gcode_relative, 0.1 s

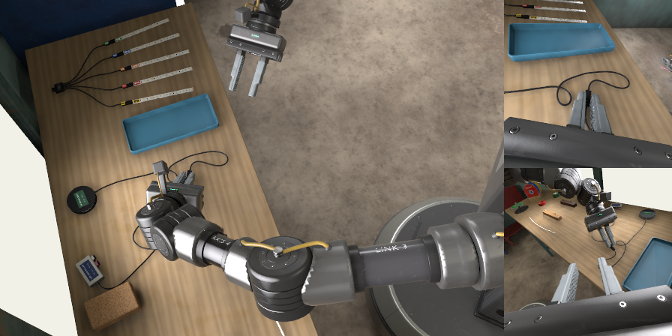R 647 109 169, -7 86 -51, 100 7 -2, 34. L 709 286 18, 24 -74 -63, -95 -31 1, 9. Camera 281 689 1145, 24 -38 -89, -89 -45 -5

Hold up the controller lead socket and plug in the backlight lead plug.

T1 G91 G1 X0.0 Y-0.1 Z0.0
T2 G91 G1 X0.4 Y-0.1 Z-1.0 A0.1 B-0.4 C0.3 S0.0
